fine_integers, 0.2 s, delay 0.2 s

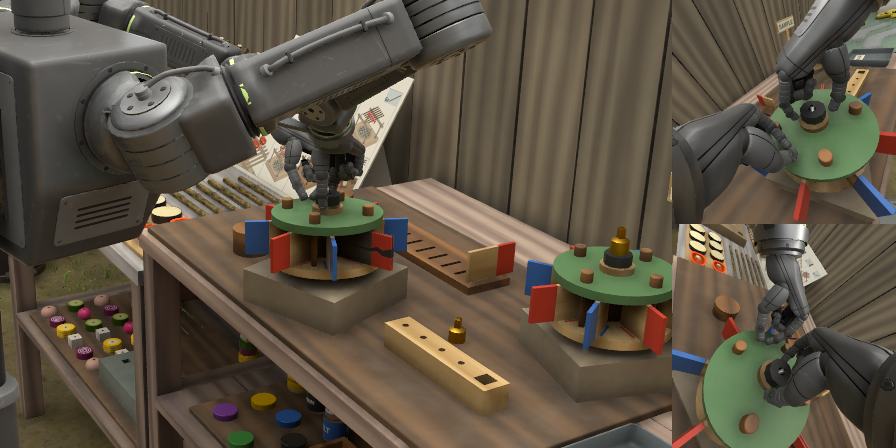R 460 -37 172, -1 0 -100, 83 55 -1, 28, tips 13 11 105, 13 67 105, 6 36 62, -9 34 55, -18 32 50. L 476 23 153, -27 -32 -91, -74 67 -1, 0, tips 16 -32 103, 14 -46 103, 6 -37 60, -8 -34 54, -18 -33 48. Base. Camera -557 -1137 705, 64 68 -36, 74 -68 3
46042,-3705,17232,-14846,-27609,115,2796,1313,1103,10470,1271,6668,10532,552,3648,6180,-865,3401,5454,-1836,3243,4952,47648,2295,15343,11134,-25041,2575,0,1620,-3205,10281,1396,-4619,10309,561,-3669,6036,-808,-3437,5354,-1752,-3275,4846,0,0,0

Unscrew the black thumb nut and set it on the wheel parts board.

46243,-3578,17233,-24276,-19914,17,2808,1346,1064,10470,1268,6757,10543,553,3643,6110,-865,3400,5543,-1810,3244,4954,47503,2359,14452,11138,-25006,2472,609,1292,-2601,10456,1259,-5307,10537,560,-3664,6041,-813,-3445,5356,-1724,-3268,4846,2,-3,-3
